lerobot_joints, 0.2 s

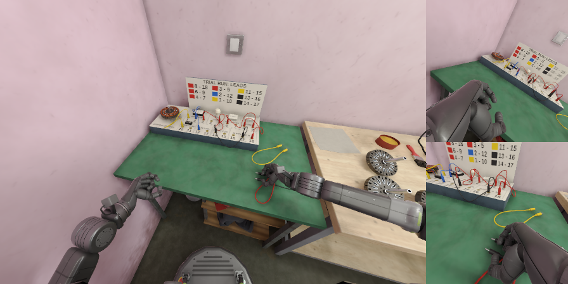R joints 45 69 -79 117 22 -35 100, 418 -228 873, 9 49 -86, 97 -23 -3, 12, tips 18 28 106, 18 65 108, 6 43 74, -9 40 66, -21 39 59. L joints -31 24 8 137 36 -37 61, 342 196 962, 44 -77 -47, -87 -50 0, 11, tips 18 -28 106, 18 -66 108, 7 -43 74, -10 -40 66, -22 -39 59. Torso joints 364. Base. Head 0 45. Camera 72 -1 1459, 71 0 -71, 0 -100 0
{"right_j1.pos": 45.0, "right_j2.pos": 68.9, "right_j3.pos": -79.2, "right_j4.pos": 116.8, "right_j5.pos": 22.1, "right_j6.pos": -35.1, "right_j7.pos": 100.5, "right_grip.pos": 12, "right_thumb_x.pos": 17.6, "right_thumb_y.pos": 27.7, "right_thumb_z.pos": 106.4, "right_index_x.pos": 17.8, "right_index_y.pos": 65.4, "right_index_z.pos": 107.7, "right_middle_x.pos": 6.2, "right_middle_y.pos": 43.3, "right_middle_z.pos": 73.9, "right_ring_x.pos": -9.5, "right_ring_y.pos": 40.2, "right_ring_z.pos": 65.6, "right_little_x.pos": -21.4, "right_little_y.pos": 39.3, "right_little_z.pos": 59.2, "left_j1.pos": -31.3, "left_j2.pos": 23.6, "left_j3.pos": 7.6, "left_j4.pos": 137.4, "left_j5.pos": 35.6, "left_j6.pos": -37.2, "left_j7.pos": 61.2, "left_grip.pos": 12, "left_thumb_x.pos": 17.5, "left_thumb_y.pos": -28.5, "left_thumb_z.pos": 106.3, "left_index_x.pos": 17.5, "left_index_y.pos": -66.1, "left_index_z.pos": 108.1, "left_middle_x.pos": 6.5, "left_middle_y.pos": -43.3, "left_middle_z.pos": 73.9, "left_ring_x.pos": -9.9, "left_ring_y.pos": -39.9, "left_ring_z.pos": 66.2, "left_little_x.pos": -21.5, "left_little_y.pos": -39.4, "left_little_z.pos": 59.4, "t1.pos": 364.4, "forward.pos": 0.0, "left.pos": 0.0, "turn_left.pos": 0.0, "pan.pos": 0.0, "tilt.pos": 44.9}

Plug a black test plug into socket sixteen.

{"right_j1.pos": 46.0, "right_j2.pos": 67.1, "right_j3.pos": -80.9, "right_j4.pos": 113.5, "right_j5.pos": 27.5, "right_j6.pos": -33.9, "right_j7.pos": 97.4, "right_grip.pos": 12, "right_thumb_x.pos": 17.5, "right_thumb_y.pos": 27.4, "right_thumb_z.pos": 106.4, "right_index_x.pos": 17.7, "right_index_y.pos": 65.5, "right_index_z.pos": 107.8, "right_middle_x.pos": 6.2, "right_middle_y.pos": 43.4, "right_middle_z.pos": 73.3, "right_ring_x.pos": -9.5, "right_ring_y.pos": 40.1, "right_ring_z.pos": 65.2, "right_little_x.pos": -21.1, "right_little_y.pos": 39.4, "right_little_z.pos": 58.7, "left_j1.pos": -31.3, "left_j2.pos": 23.6, "left_j3.pos": 7.6, "left_j4.pos": 137.4, "left_j5.pos": 35.6, "left_j6.pos": -37.1, "left_j7.pos": 61.2, "left_grip.pos": 12, "left_thumb_x.pos": 17.5, "left_thumb_y.pos": -28.4, "left_thumb_z.pos": 106.3, "left_index_x.pos": 17.9, "left_index_y.pos": -66.5, "left_index_z.pos": 107.8, "left_middle_x.pos": 6.5, "left_middle_y.pos": -43.3, "left_middle_z.pos": 74.0, "left_ring_x.pos": -9.9, "left_ring_y.pos": -39.8, "left_ring_z.pos": 66.2, "left_little_x.pos": -21.5, "left_little_y.pos": -38.7, "left_little_z.pos": 59.3, "t1.pos": 364.4, "forward.pos": 0.1, "left.pos": 0.1, "turn_left.pos": 0.0, "pan.pos": -0.1, "tilt.pos": 44.9}
